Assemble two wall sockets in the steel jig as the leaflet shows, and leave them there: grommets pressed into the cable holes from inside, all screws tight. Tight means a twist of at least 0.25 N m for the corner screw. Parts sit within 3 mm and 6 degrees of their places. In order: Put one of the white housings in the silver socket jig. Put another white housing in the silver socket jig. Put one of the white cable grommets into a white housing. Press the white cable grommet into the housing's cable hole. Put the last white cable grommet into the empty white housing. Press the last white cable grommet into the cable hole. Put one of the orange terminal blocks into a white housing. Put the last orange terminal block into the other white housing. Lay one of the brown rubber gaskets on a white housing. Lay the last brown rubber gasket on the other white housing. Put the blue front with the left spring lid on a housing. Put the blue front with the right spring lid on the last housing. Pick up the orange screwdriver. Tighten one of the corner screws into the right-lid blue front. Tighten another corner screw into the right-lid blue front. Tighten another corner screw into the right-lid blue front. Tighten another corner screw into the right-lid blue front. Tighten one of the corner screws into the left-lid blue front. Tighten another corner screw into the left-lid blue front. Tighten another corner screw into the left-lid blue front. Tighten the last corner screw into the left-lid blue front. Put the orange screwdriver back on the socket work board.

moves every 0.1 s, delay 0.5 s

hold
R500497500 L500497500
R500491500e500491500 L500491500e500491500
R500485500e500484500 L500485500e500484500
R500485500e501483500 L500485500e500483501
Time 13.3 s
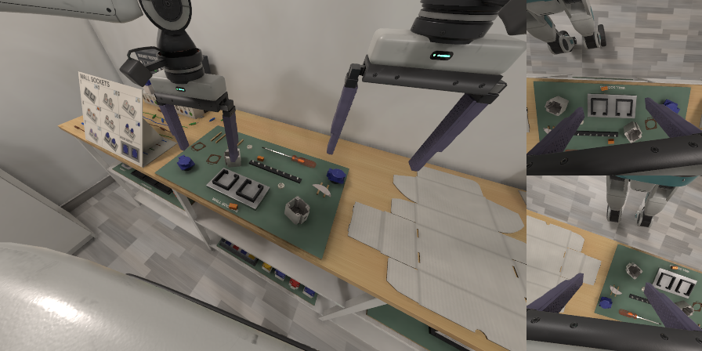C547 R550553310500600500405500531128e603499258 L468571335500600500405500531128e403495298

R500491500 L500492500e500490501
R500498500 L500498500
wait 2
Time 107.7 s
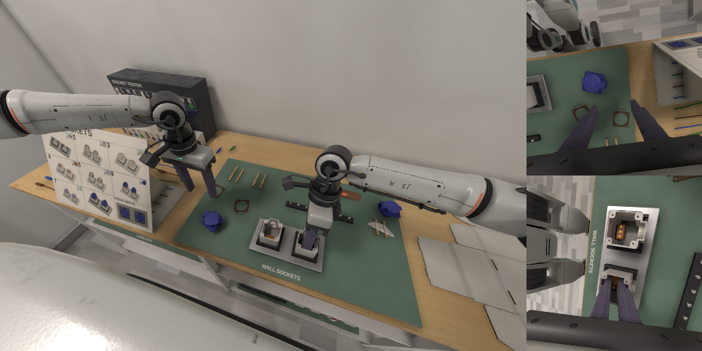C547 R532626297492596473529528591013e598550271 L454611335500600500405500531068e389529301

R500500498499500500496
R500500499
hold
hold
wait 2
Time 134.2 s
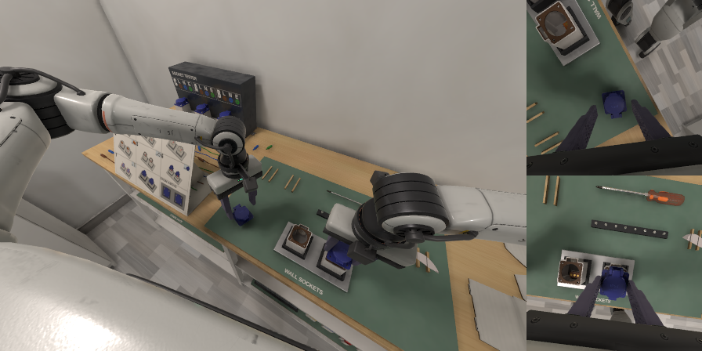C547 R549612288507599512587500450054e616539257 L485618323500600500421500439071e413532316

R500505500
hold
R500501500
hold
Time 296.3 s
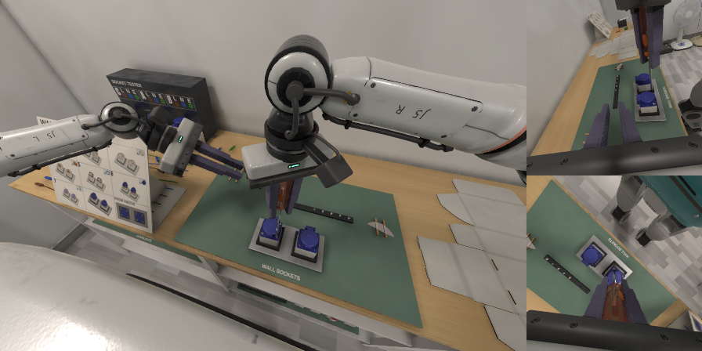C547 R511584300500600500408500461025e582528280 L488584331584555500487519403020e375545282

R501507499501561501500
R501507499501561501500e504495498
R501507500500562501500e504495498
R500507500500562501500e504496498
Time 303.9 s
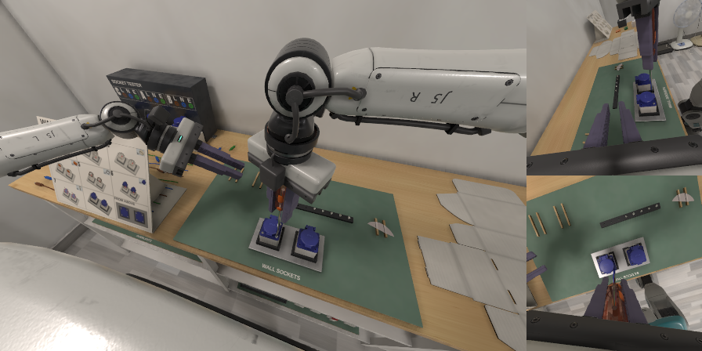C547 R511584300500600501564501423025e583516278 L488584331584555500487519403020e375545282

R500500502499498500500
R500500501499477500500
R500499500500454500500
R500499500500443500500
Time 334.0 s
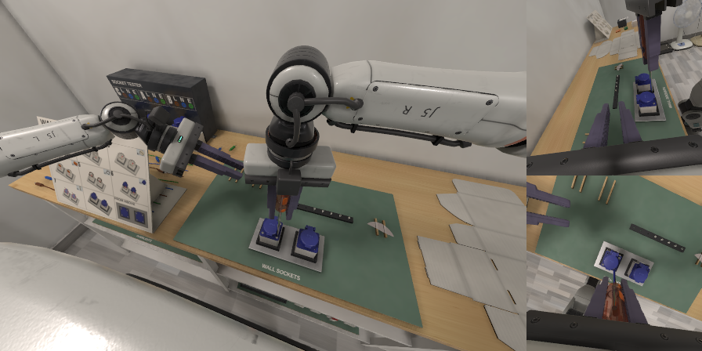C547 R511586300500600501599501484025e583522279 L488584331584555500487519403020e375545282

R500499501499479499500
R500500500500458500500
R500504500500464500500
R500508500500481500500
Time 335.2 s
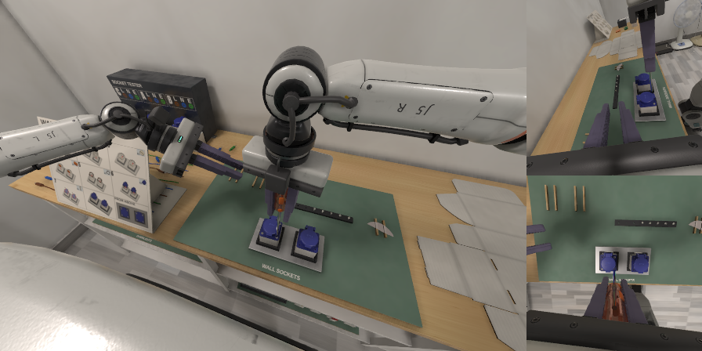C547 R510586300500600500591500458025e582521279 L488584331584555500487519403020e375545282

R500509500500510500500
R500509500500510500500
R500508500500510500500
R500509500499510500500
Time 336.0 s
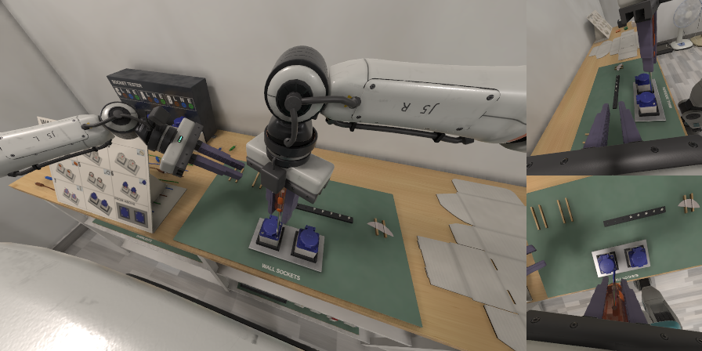C547 R511586300500600501577501436025e583520279 L488584331584555500487519403020e375545282

R500508501500519500500
R500509501499521500500
R501509501500516500500
hold
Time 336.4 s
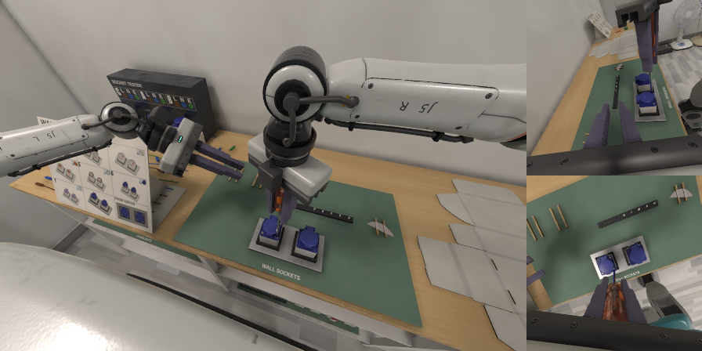C547 R510586300500600501567501426025e583520279 L488584331584555500487519403020e375545282

hold
hold
R501494500
R502481501500498500500
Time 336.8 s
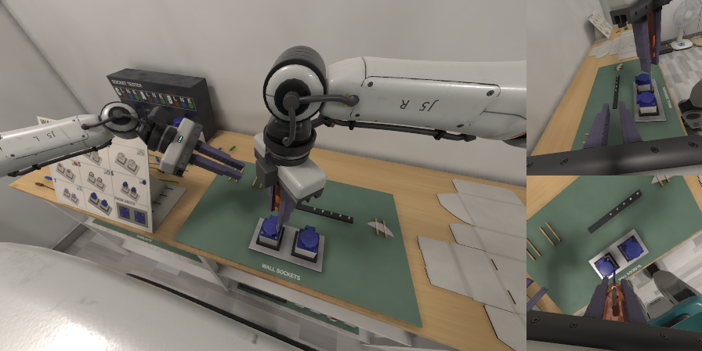C547 R510586300500600500545500411025e583519279 L488584331584555500487519403020e375545282

R505476505500485500500
R509481508500470500500
R513490512500458500500
R516497514500451500500
R516501514500448500500
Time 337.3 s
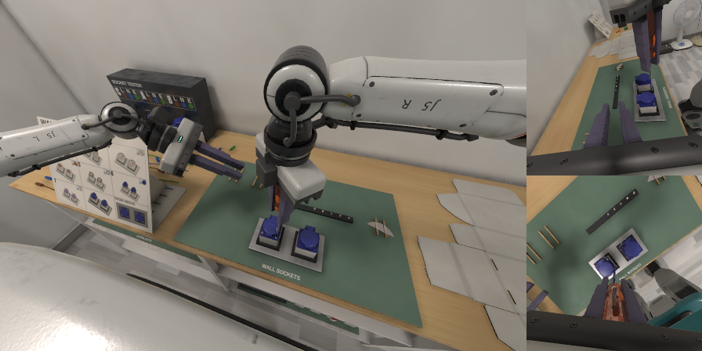C547 R511585300500600501543501410025e583518278 L488584331584555500487519403020e375545282

R516501514500448500500
R516500514500448500500
R516500514501448499500
R516501514501448500500
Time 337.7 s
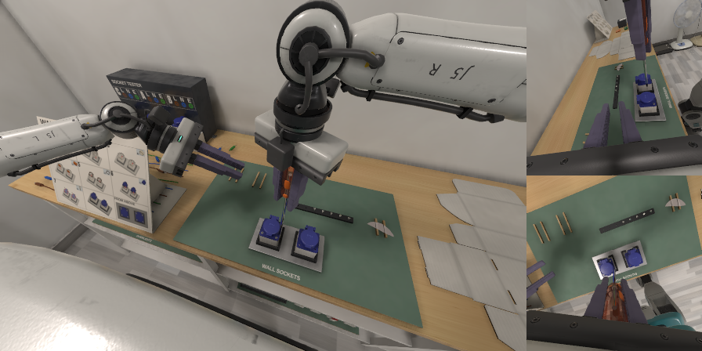C547 R514577303500600501576501434025e585517277 L488584331584555500487519403020e375545282

R516500514500448500500
R516501515500447500500
R516501514501447500500
R516500514501448500500
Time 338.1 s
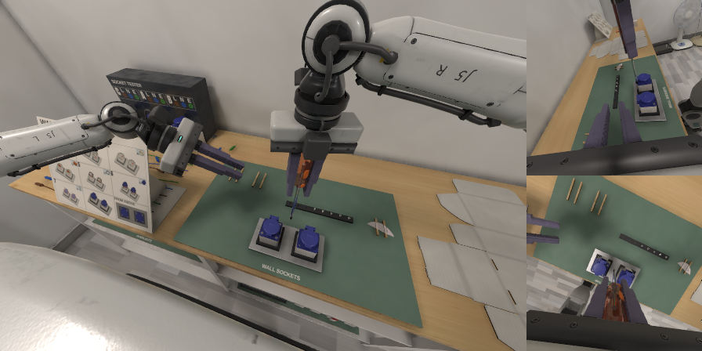C547 R521577309499600499600501507025e588521276 L488584331584555500487519403020e375545282

R516500514500448500500
R516501514500448499500
R516501515501448499500
R516500514501447500500
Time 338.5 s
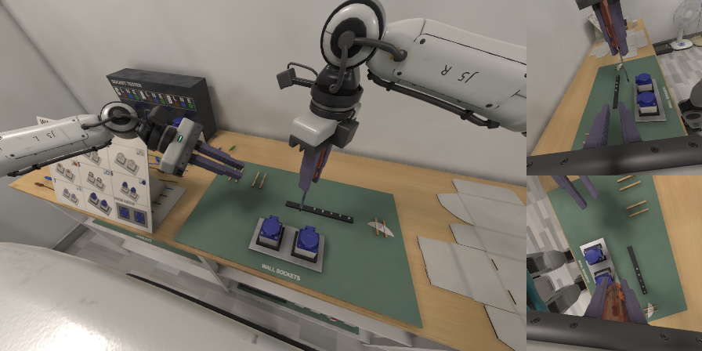C547 R528578316500600499565501576025e591525276 L488584331584555500487519403020e375545282

R516500514500447500500
R516500514500448499500
R515502513500451499500
R511508510500463500500
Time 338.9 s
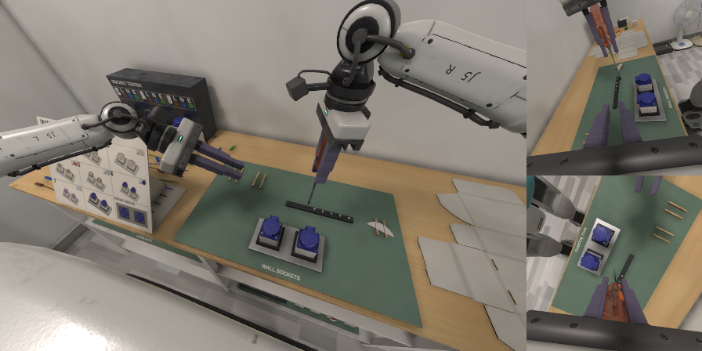C547 R536578322500600500493500600025e592526275 L488584331584555500487519403020e375545282

R507513506500478500500
R503509502501490500500
hold
R499500500
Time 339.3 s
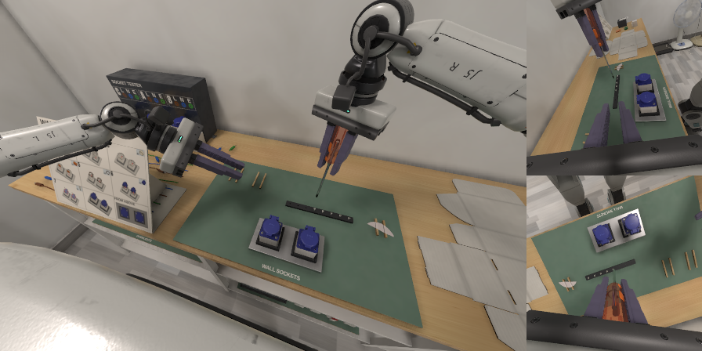C547 R543578328500600500424500565025e593527275 L488584331584555500487519403020e375545282

hold
R500500500499500500500
hold
R500506500
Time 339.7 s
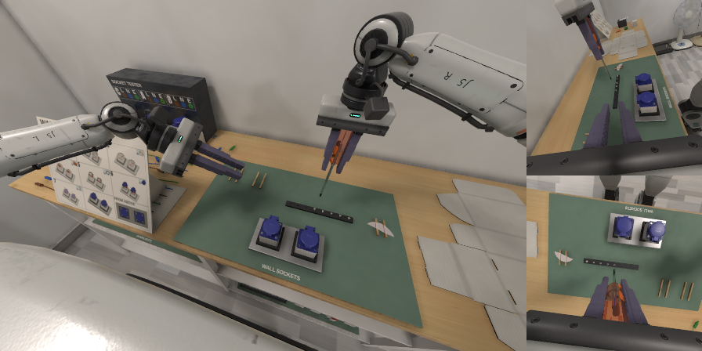C547 R546582331500600500405500532025e594529275 L488584331584555500487519403020e375545282

R499520500
R500529500
R500530500
R500524499
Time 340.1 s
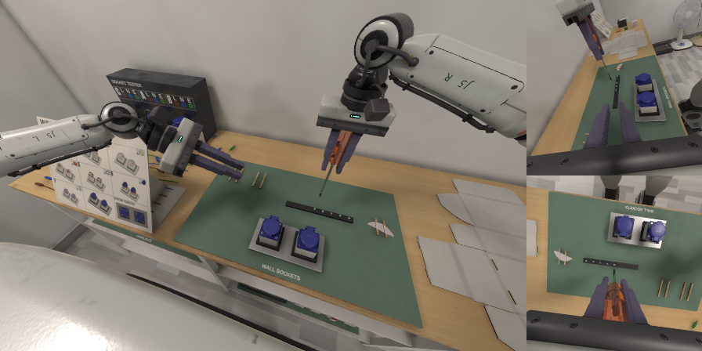C547 R546582331500600500405500531025e594530275 L488584331584555500487519403020e375545282

R500515499
R500507500
R500504500
R500503500
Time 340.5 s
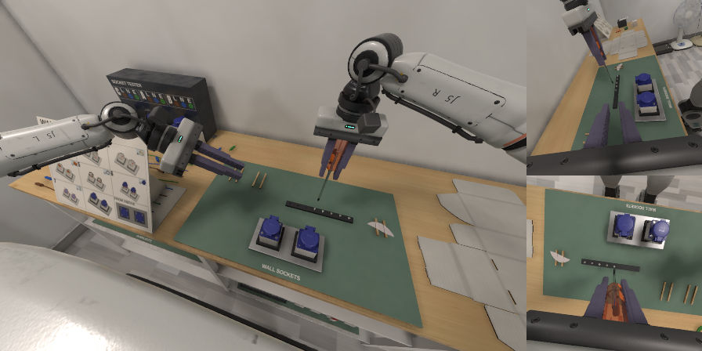C547 R546589331500600500405500531025e595533275 L488584331584555500487519403020e375545282

R500501500
hold
hold
hold
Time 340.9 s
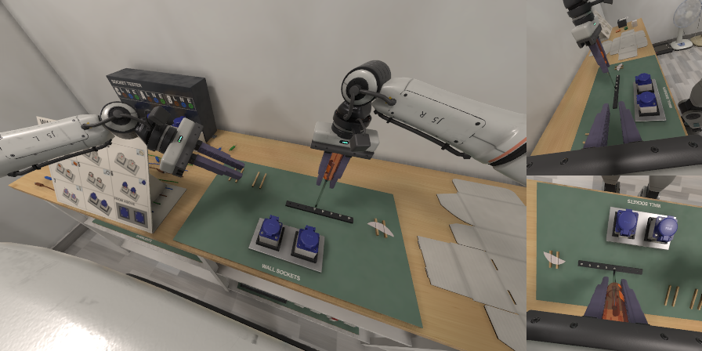C547 R546597331500600500405500531025e595537274 L488584331584555500487519403020e375545282

hold
R499499500
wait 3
R501501500
R501502500
R500503500
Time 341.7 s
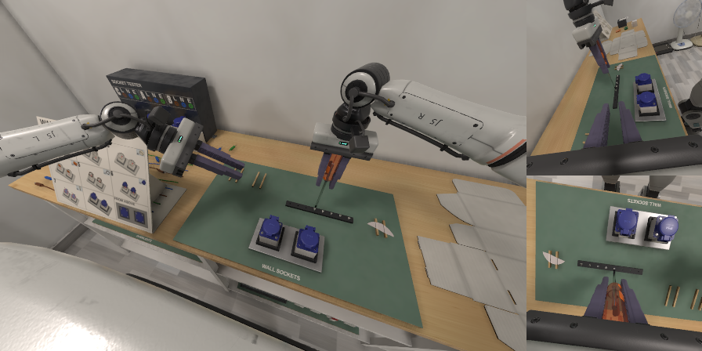C547 R546597331500600500405500531025e595537274 L488584331584555500487519403020e375545282

R500503500
R500503500
R500503500
hold
hold
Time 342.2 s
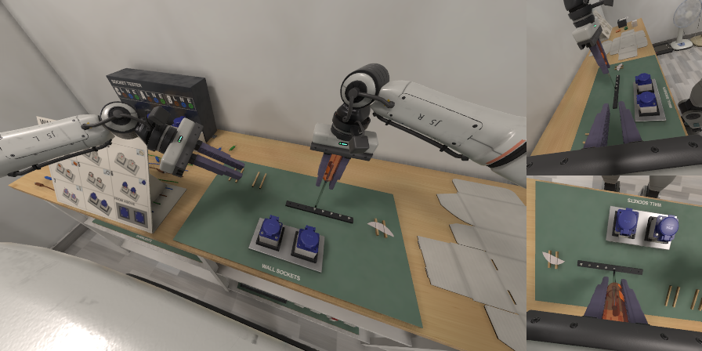C547 R546598331500600500405500531025e595538274 L488584331584555500487519403020e375545282

R500498500
R500496500
R500495500
R500495500
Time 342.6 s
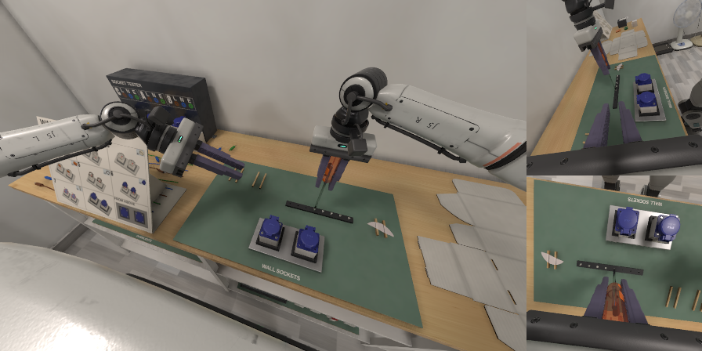C547 R546599331500600500405500531025e595538274 L488584331584555500487519403020e375545282

R500494500
R500491500
R500482500
R500471500
R500467500
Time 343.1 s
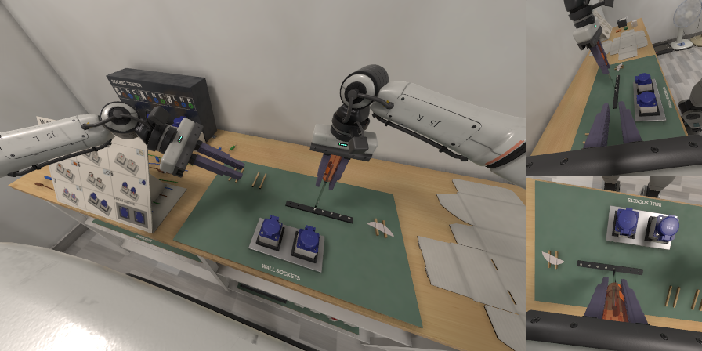C547 R546598331500600500405500531025e595538274 L488584331584555500487519403020e375545282

R500470500
R500482500
hold
hold
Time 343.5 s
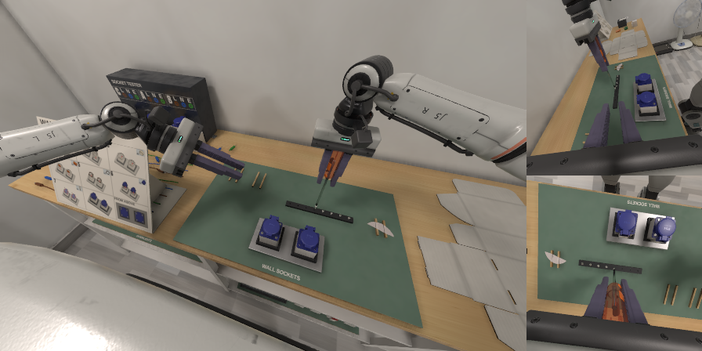C547 R546593331500600500405500531025e595535274 L488584331584555500487519403020e375545282

hold
hold
R488490495500492500500
R475482489500484500500e490483503
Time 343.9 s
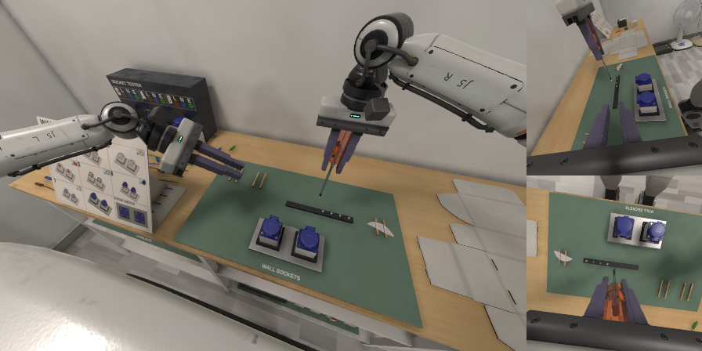C547 R546582331500600500405500531025e594529275 L488584331584555500487519403020e375545282

R460483482500476499500e483479505
R449489477500469500500e477487508
R444492476500466500500e472494510
R444493476500466501500e468496511
R448494477500468501500e468496509
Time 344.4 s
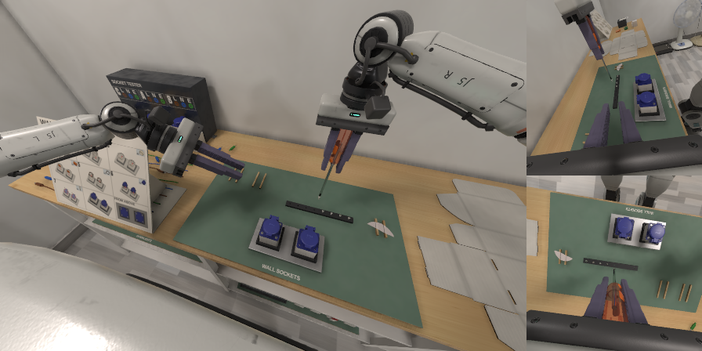C547 R544580330500600500404500527025e593529275 L488584331583555500487519403020e375545282

R455496480500472501500
R472505488499483500500
R488514495499493500500
R497512499500498501500
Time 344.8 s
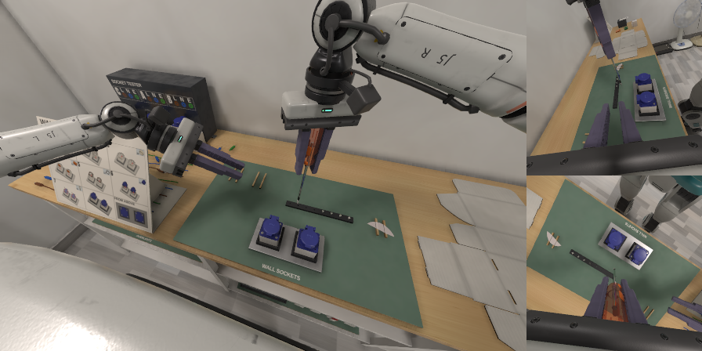C547 R524574321501600500401501484025e583522278 L488584331584555500487519403020e375545282

hold
R501500500
hold
hold
